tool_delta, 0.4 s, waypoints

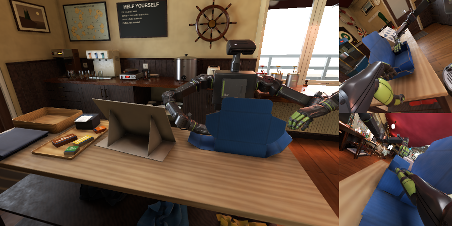R 251 510 872, 49 87 -2, 83 -47 -29, 29, tips 56 104 74, 27 143 97, 4 153 102, -18 144 98, -39 122 87. L 641 389 792, -25 97 7, 97 25 3, 56, tips 15 -11 124, 21 -82 125, 4 -82 125, -13 -83 121, -27 -85 109. Base. Camera 518, 0 36 93, 100 1 0

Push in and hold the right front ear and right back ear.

R501491513502503502503t502497503i500500500m500500501r500500500l496500497 L496510505501498498500t500500500i500499500m499500500r500500500l500500500 B500500500
